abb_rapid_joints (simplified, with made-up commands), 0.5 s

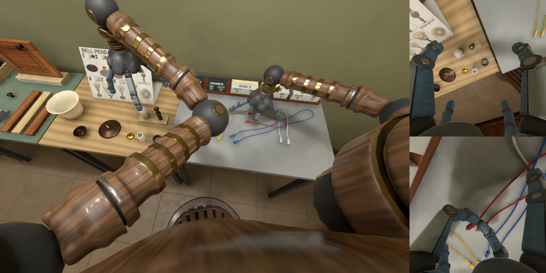R joints 70 74 -108 106 70 -76 -117, 599 -391 30, 1 3 -100, -92 38 0, 0, tips 0 -9 164, 133 0 168, 0 10 163, -133 0 168. L joints -54 69 69 107 -74 -116 44, 657 166 287, 0 0 -100, 0 -100 0, 195, tips 0 110 179, 110 0 179, 0 -110 179, -110 0 179. Torso joints 423. Base. Camera 101 -16 798, 47 -8 -88, -18 -98 0
T_ROB_R: MoveAbsJ [70.4,73.9,-107.7,106.4,69.7,-76.4,-117.1], v10, fine, tool0;
T_ROB_R: g_MoveTo 0.3;
T_ROB_R: Set_thumb [0.0,-9.4,163.6];
T_ROB_R: Set_index [133.4,0.3,167.5];
T_ROB_R: Set_middle [0.4,10.5,163.4];
T_ROB_R: Set_ring [-133.3,0.0,167.7];
T_ROB_L: MoveAbsJ [-53.5,68.9,68.6,107.4,-74.3,-115.6,43.8], v10, fine, tool0;
T_ROB_L: g_MoveTo 195.4;
T_ROB_L: Set_thumb [0.0,109.8,178.8];
T_ROB_L: Set_index [109.7,0.0,178.8];
T_ROB_L: Set_middle [0.0,-109.7,178.8];
T_ROB_L: Set_ring [-109.8,0.0,178.8];
Set_torso [422.6];
Set_base [0.0,0.0,0.0];

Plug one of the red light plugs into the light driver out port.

T_ROB_R: MoveAbsJ [70.5,74.4,-106.9,107.0,70.6,-77.2,-117.0], v30, fine, tool0;
T_ROB_R: g_MoveTo 0.0;
T_ROB_R: Set_thumb [0.0,-6.4,161.0];
T_ROB_R: Set_index [129.7,0.3,169.7];
T_ROB_R: Set_middle [0.3,6.4,159.8];
T_ROB_R: Set_ring [-130.8,0.0,169.4];
Set_base [0.0,-0.1,0.0];
